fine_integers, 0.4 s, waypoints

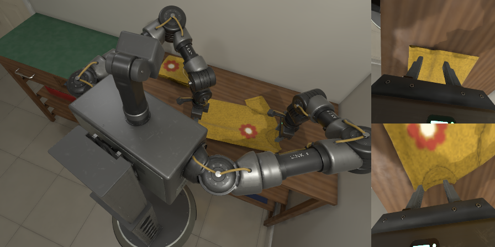R 524 -370 74, 10 4 -99, 92 37 11, 50. L 380 -14 74, 10 4 -99, 92 37 11, 50. Base. Camera -163 -285 942, 46 28 -84, 58 -81 4
52387,-37038,7399,17263,25522,1395,4984,37983,-1356,7433,17250,25477,1446,5048,0,0,0

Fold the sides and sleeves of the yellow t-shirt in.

62459,-32968,4628,17643,26020,-13,4984,47997,2834,4584,17519,26091,95,5048,-5,0,-2
